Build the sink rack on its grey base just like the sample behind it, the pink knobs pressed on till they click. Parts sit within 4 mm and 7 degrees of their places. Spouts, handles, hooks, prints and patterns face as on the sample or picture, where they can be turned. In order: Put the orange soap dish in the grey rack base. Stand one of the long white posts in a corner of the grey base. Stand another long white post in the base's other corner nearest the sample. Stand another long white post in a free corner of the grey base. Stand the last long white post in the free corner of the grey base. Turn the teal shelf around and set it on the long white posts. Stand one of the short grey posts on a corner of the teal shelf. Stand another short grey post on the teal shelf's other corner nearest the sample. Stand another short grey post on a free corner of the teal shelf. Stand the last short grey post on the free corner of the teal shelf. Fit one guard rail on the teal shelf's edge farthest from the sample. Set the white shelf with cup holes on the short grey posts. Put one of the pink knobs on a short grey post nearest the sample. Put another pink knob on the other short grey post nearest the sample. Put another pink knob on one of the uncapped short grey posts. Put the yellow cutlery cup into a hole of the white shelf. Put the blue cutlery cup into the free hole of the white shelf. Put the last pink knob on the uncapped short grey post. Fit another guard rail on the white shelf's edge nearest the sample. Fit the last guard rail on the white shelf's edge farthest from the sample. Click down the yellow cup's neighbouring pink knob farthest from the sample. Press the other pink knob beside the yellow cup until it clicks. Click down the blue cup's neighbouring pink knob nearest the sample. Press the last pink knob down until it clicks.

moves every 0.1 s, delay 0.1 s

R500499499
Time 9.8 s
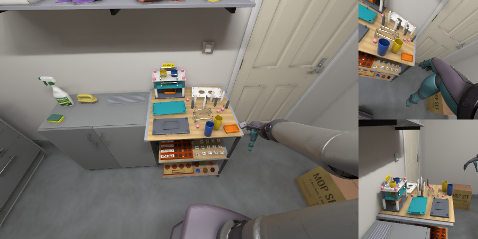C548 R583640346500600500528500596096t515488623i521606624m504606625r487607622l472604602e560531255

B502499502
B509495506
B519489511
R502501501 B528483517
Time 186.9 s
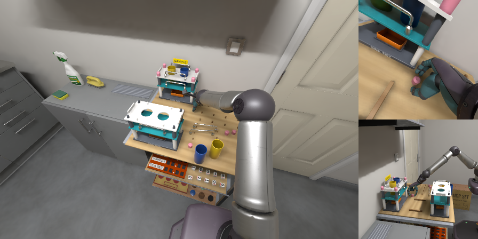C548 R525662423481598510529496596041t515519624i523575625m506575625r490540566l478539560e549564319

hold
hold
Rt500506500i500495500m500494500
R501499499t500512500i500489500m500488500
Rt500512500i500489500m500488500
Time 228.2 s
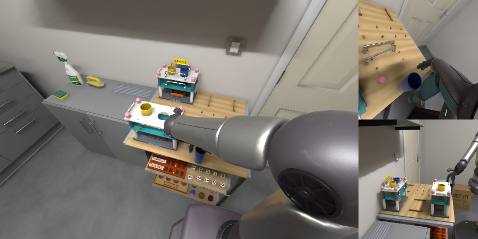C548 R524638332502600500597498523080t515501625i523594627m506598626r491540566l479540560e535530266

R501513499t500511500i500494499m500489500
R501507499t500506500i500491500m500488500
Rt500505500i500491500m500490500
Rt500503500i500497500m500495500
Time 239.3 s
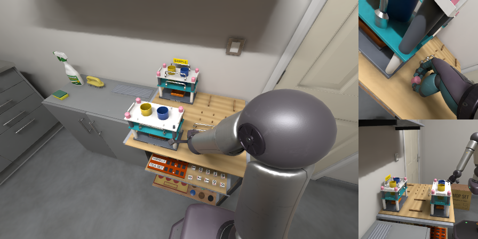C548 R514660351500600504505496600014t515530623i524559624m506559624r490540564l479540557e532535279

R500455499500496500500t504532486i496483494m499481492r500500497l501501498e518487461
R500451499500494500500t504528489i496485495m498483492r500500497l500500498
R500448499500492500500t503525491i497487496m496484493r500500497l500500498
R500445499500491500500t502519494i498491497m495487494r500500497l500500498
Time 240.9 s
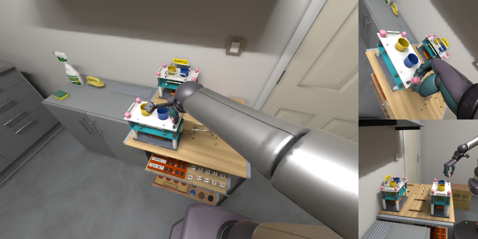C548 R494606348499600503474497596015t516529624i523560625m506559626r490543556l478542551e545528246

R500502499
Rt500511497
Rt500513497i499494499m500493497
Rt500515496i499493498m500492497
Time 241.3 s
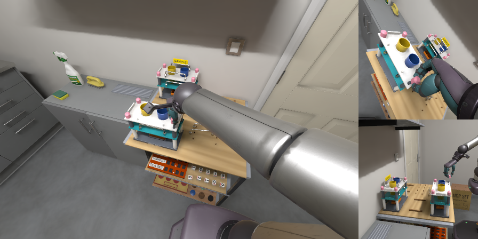C548 R494607348499600503474497596015t516529624i523559625m506558625r490543556l478542551e545528247

hold
Rt500511497i499495498m500493497
R501506500501500500500t501509498i499496499m500494497
R501514501t501508498i499497499
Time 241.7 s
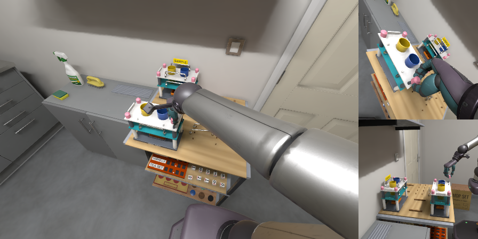C548 R494607348499600503474497596015t515529624i524559625m506558626r490543556l478542551e545528247

R500517501501500499500t501507498m500495498
R501516501t500507498
R501513500t500508498
R501512499t500511497m500494497
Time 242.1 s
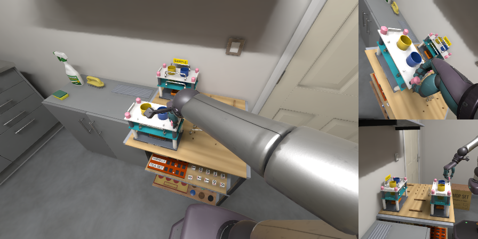C548 R494612349500600504474496596016t515528624i523559625m506558625r490543556l478542551e544528249

R501512499t500512497i499496499
R501512499
R501510499i499495498m499494497
Rt501514496m499494497
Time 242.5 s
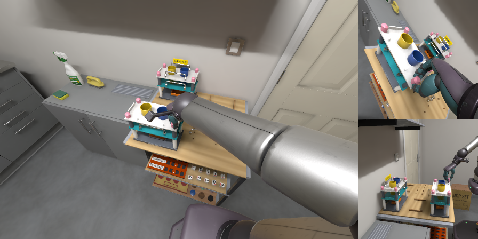C548 R493614349500600505474495596015t515528624i523559625m507558624r490543556l478542551e544528250

Rt501516495i499495498m499493497
Rt502521493i499494498m500492497
Rt502525491i499492497m500490496
Rt503526491i499491497m500489496
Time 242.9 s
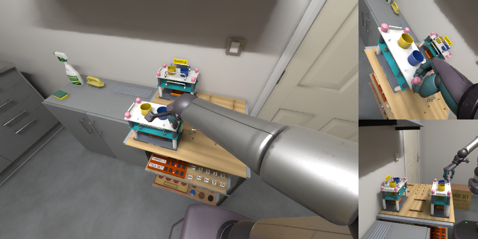C548 R493615349500600505474495596014t515528624i523558624m506558624r490543556l478542551e544528251

Rt502525491
R502503499t502523493i498492498
R502497499t502520494i498493498m499490496
R502490499t501518495i498494498m499491497
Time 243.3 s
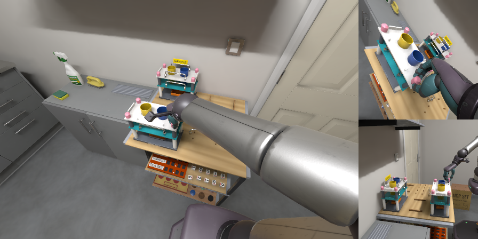C548 R493614349500600505474495596014t515529624i524558625m506558624r490543556l478542551e544528251

R501483499t501515496i499494498m500492497
R501479499t501512497i499495498m500493497
R501479499t501510497i499496498m500494497
R501484499t501509498i499497499m500495498
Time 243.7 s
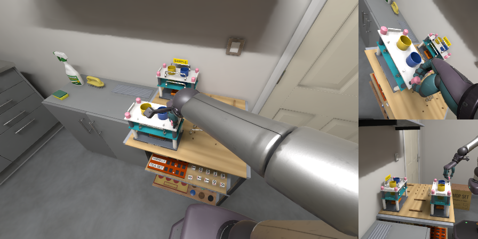C548 R493610349500600504474496596015t515529624i524559625m506558625r490543556l478542551e544528248

R501489500t501510497i499496499
R501493499t501512497i499495499m500494498
hold
hold
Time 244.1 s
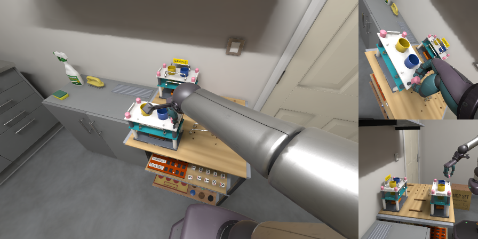C548 R493606349500600504474496596015t515529624i524559625m506558625r490543556l478542551e545528247

Rt500510497
Rt500509498i499495498
Rt500508498i499496498m500494497
R501500499
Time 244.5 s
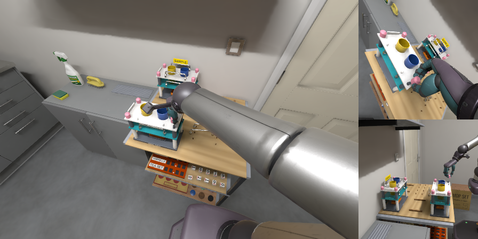C548 R494606349500600504474496596015t515528624i524559625m506558625r490543556l478542551e545528247

R502507500500500502500t501510498
R502516500500500503500t501513497i499495499
R503519500500500503500t501515496m499493497
R502517500t501514496
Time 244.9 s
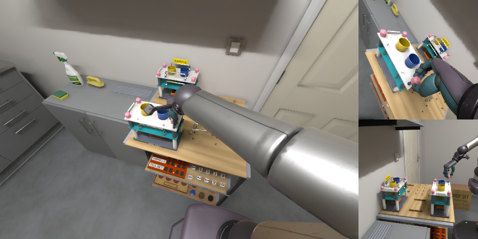C548 R494609349499600504474496596015t515529624i524559625m506558625r490543556l478542551e545528247

R502512500t501511497m500493497
R501510499t501510497m500494497
R501508499t501509497i499495498
R501508499t500508498i499496499m500495498
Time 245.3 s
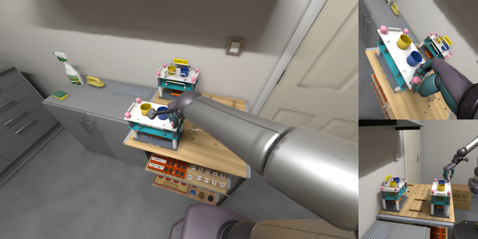C548 R494613349497600504474496596015t515529624i524559625m506558625r490543556l478542551e544528249

R501506499t501510497m500495498
Rt501514496i499494498m500493497
hold
Rt501513497
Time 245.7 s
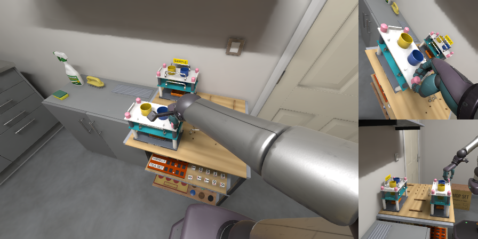C548 R494615349497600504474495596015t515529624i524559625m506558625r490543556l478542551e544528250

Ri498495498
hold
Rt501510497m500494497
R501500499
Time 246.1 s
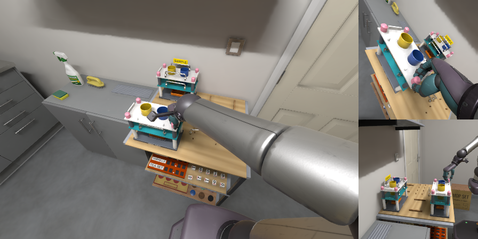C548 R494615349497600504474496596015t515529624i524559625m506558625r490543556l478542551e544528250

R501502499501500501500t501511497i499495498m500494498
R501503498t501513496
R501504498t501516496i499493498m500493497
R500503499
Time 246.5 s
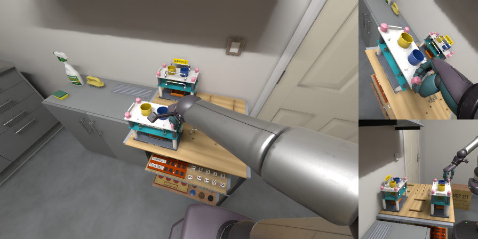C548 R494616349497600505474495596015t515529624i524559625m506558625r490543556l478542551e544528250

R500502499t501515496m500492496
Rt501512497i498494498
Rt501510497m499493497
Rt501509497i499495498m499494497
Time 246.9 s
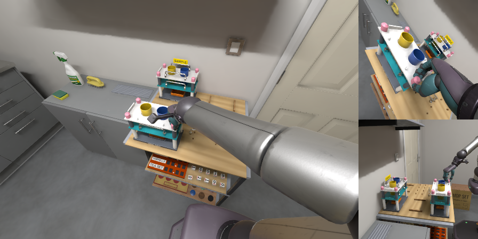C548 R494617349497600505474495596015t515529624i524559625m507558625r490543556l478542551e544528250

Rt501509498m500495498
Rt501508498i499497499
R501499499t500504500i499499500m500498500
R501498499t500499500i500501500m499501500
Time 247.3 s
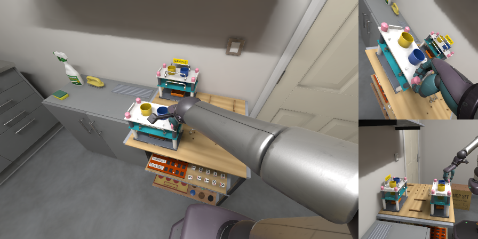C548 R494617349497600505474495596015t515528624i524559625m506558625r490543556l478542551e544528250

Rt500498500i500503500m499503500
Rt500496500i500505500m500505500
R501498499t500489500i500515500m500516500r500498503l500499503
R501497499t500493500i500512500m501514500r500497504
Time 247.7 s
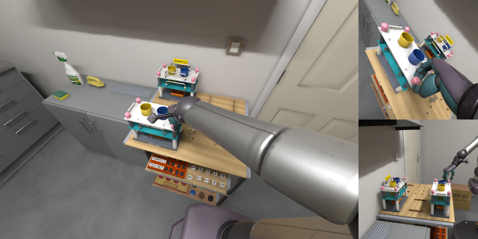C548 R494616349497600505474495596024t515525624i524564625m506563625r490543556l478542551e544528250

R501492499t500497500m500508500r500498506l501498506
R501487499l501499503
R501482499l501498503
R501480499r500500502l501499503
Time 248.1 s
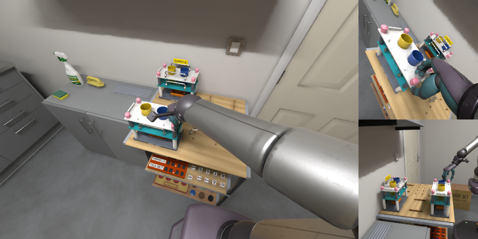C548 R494614349497600505474495596040t515519624i524574625m506574625r490540562l478540556e544528249

R501484499r500500502
R501490499r500500502
Rr500500502l500500501
hold
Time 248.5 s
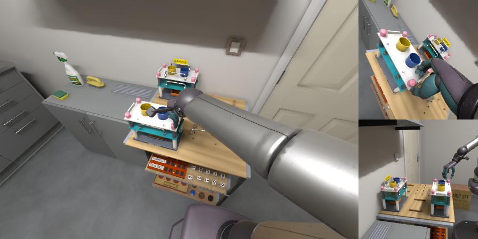C548 R494610349497600505474494596040t515519624i524574625m506574625r490540565l479539559e545528247

hold
R506497503t500504500i500497500m501496500
R512496507500501500500t500505500i500495500m501495500
R523499516500503500500m500496500
R533504523500505500500t501509498i500496499m500496498r500500499l500501499
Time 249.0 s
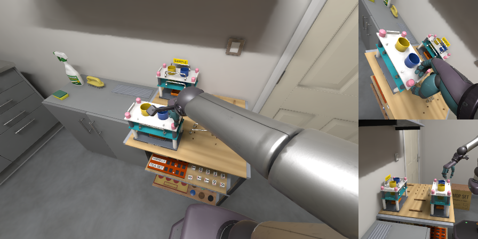C548 R495609350497600505474495596034t515523624i524572625m507571625r490540566l479539559e545528247

R543511531500508500500t501500500i500499500m500499500r499500500l500501500
R549517535500511500500t501508498i499495499m500495499r500500499l500500499
R553520537500512499500t499497501i500501501m500501501r500500501l500500501
R554522538500513499500t499497501
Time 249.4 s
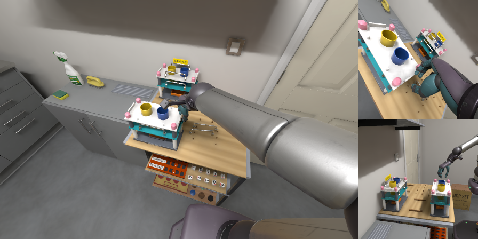C548 R506611358497600505481495598025t516528623i523568625m506567625r490540565l479539559e544528252

R555523538500513499500
R554525538500514499500
R552531536500514499500
R547537533499514499500
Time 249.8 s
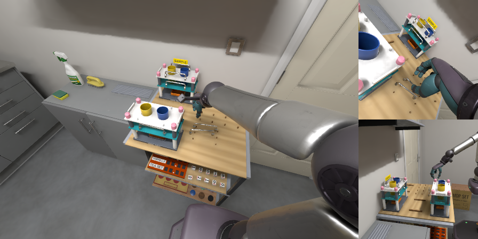C548 R523619370498600504495496600029t515525624i524569626m506569625r490540566l478539560e544529263

R539547527500513499500
R529554520500513499500
R518558511500511499500
R508555504500509499500
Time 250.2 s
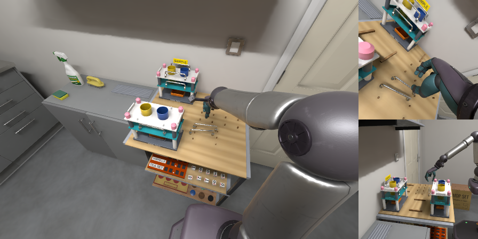C548 R536632380500600503510497599029t515525624i524569626m506569625r490540566l478539560e542533276

R503544500
R501531499
R501519499
R501511499
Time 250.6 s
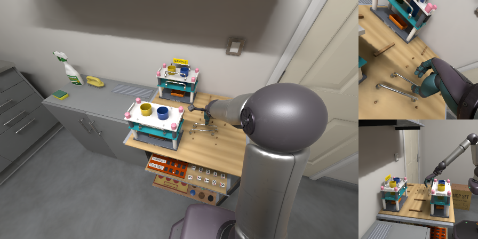C548 R538648381501600503517497598029t515525624i524569626m506569625r490540566l478539560e535537286

hold
hold
hold
hold
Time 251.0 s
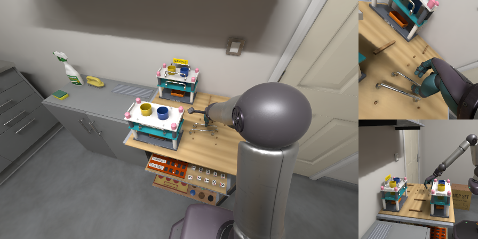C548 R538651381501600503518497598029t515525624i524569626m506569625r490540566l478539560e533538288

R501505499t500505500i500494500m500495500
R501510499500501501500
R501513499t500505499i500497499m500498499
R501512499t501516495i499492497m499493497r500500498l501500498
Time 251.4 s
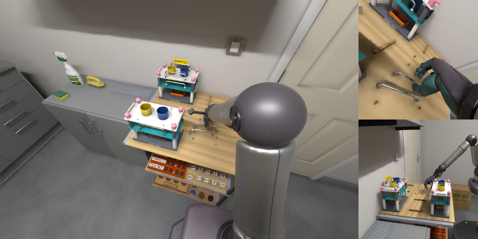C548 R538653381501600503518497598020t515529624i524564626m506565625r490540566l478539560e533539289

R501510499t500505499i500496499m500497499r500500499l500500499
R501507499t501509498i499494499m500494499r500500497l500500498
Rt501510496i499493498m500494498r500500497l500500497
Rt499492502i501504501m500503501r500500501l500500501
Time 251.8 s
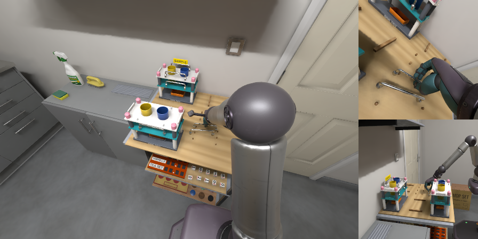C548 R538656381500600503518497598004t516539622i523558624m506559623r490540564l478539558e531540291

Rt499488503i501506502m500506502
Rt499487503i501507502
R500500499t500496501i500502500m500502501r500500501
Rt500501500
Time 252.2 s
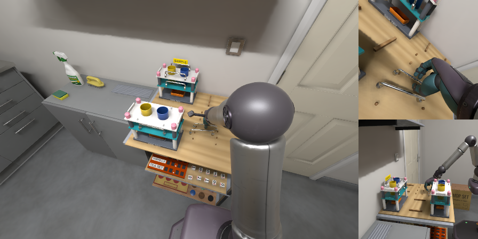C548 R538656381500600503518497598021t515528625i524564626m506564625r490540566l478539559e531541292

Ri500499500
Rt500506500i500496500m500495500
hold
Rt500505500i500495500m500495500
Rt500505500i500495500m500495500
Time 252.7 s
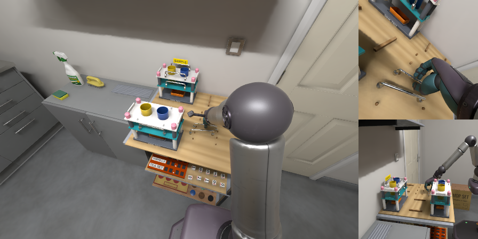C548 R538656381500600503518497598012t515533625i524561625m506560625r490540566l478539559e531541292

Rt500505500i500495500m500495500
Rt500505500i500495500m500495500
Rt500502499i500499499m500499499
Rt501507497i499498499m500497498r500500499l501500499
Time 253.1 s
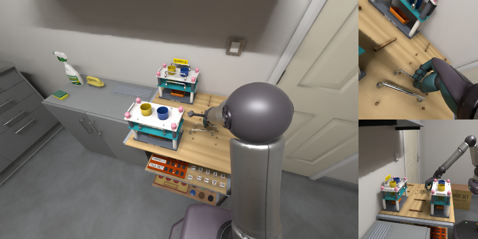C548 R538656381500600503518497598004t515537625i524556626m506556626r490540566l478539559e531541292

Rt501512496i499496498m500496497r500500497l501500497
Rt501512496i499495498m499495497
R501497499i499494498m499494497r500500497l501500497
R501492499r500500497
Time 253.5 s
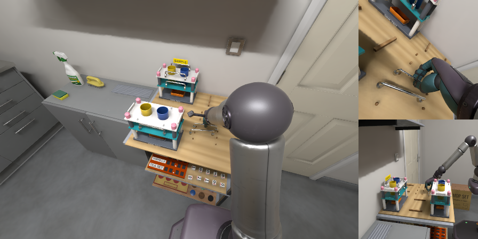C548 R538656381500600503518497598003t515538624i524556625m506556625r490540563l479539557e531541292

R501485499r500500497l500500498
R501472499r500500497l500500498
R500459499
R500445499500501500500m500495498r500501497l500501498
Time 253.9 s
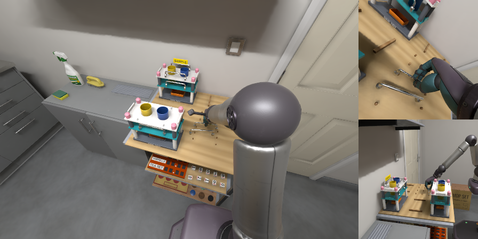C548 R538653381500600503518497598002t515538624i524556625m506556625r490540560l479539554e532539289

R498436498
R490432499500502500500
R480433498500502500500r500501499l500501499
R466439499500502500500
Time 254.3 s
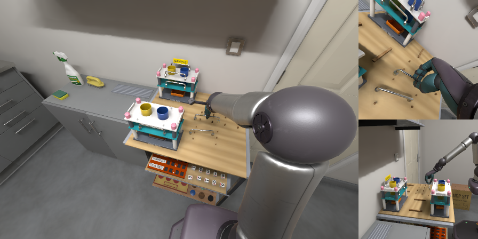C548 R537635381500600503520497598002t515538624i524556625m506556625r490541557l479540552e538534279

R455447499500502500500
R446455500500503500500r499501499l500501499
R440461500
R437465500500503500500
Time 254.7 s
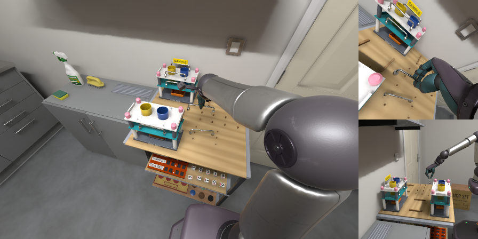C548 R525618382500600503522497598002t515538624i524556625m506556625r490541556l478542551e537532272

R435467499
R435468499500503500500
R435468499
R434470500500503501500
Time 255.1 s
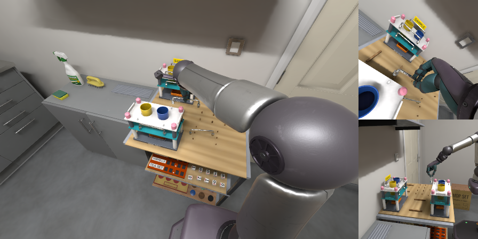C548 R505607382501600503525497597002t515538624i524556625m506556625r490542556l478542551e532533273

R434475500
R438488500500502501500
R446502499
R463512499500501500500
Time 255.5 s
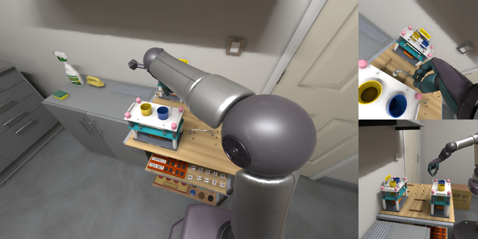C548 R484599383500600503527497596002t515538624i524556625m506556625r490542556l478542551e524536278

R479515498
R492513498
R498509498
R500505499
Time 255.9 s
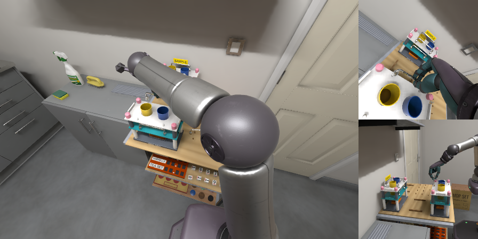C548 R475603383501600503528497596002t515538624i524556625m506556625r490542556l478542551e519538281

hold
hold
hold
hold
R501502499501501500500
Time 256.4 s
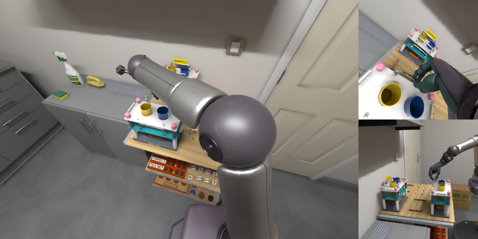C548 R475605383500600503528497596002t515538624i524556625m506556625r490542556l478542551e519539281

R502505499
R502507499501502501500
R501508499
R501508499
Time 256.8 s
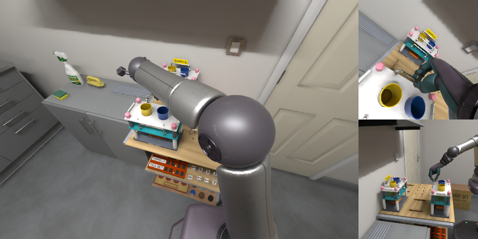C548 R475606383500600504529497595002t515538624i524556625m506556625r490542556l478542551e519539281

R500507499
R501505499
hold
hold
